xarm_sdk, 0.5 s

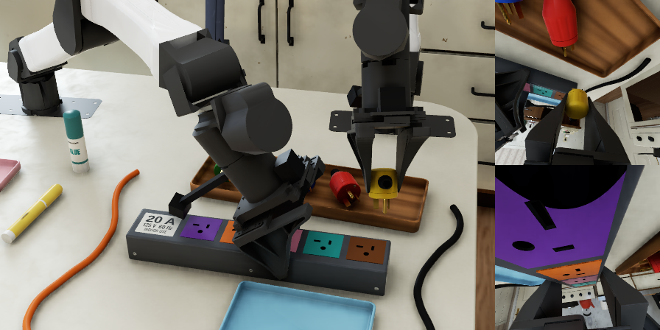R 431 168 18, 5 60 -80, -100 9 0, 60. L 352 283 79, 52 8 -85, -14 99 1, 33. Camera 1127 253 601, -83 -15 -54, -16 99 -3
right.set_servo_cartesian([430.9, 167.5, 18.5, 179.7, 36.7, -95.4])
right.set_gripper_position(679)
left.set_servo_cartesian([351.8, 282.5, 79.0, 179.4, 31.5, -172.1])
left.set_gripper_position(379)

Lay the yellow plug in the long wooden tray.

right.set_servo_cartesian([428.6, 165.0, 17.9, 179.1, 36.0, -95.8])
right.set_gripper_position(849)
left.set_servo_cartesian([288.3, 294.7, 38.0, 181.0, 47.9, -159.4])
left.set_gripper_position(265)
